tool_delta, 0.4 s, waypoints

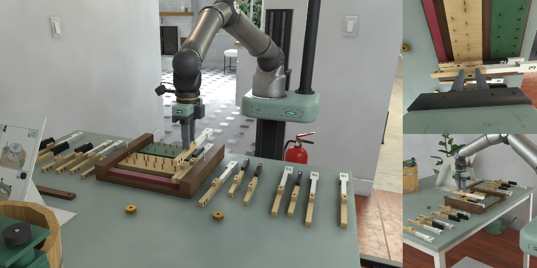R -37 346 877, 1 100 0, 36 -1 93, 25. Base. Camera 464, 0 34 94, 100 0 0

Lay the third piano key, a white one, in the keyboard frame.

R521500519500500500488 B500500500
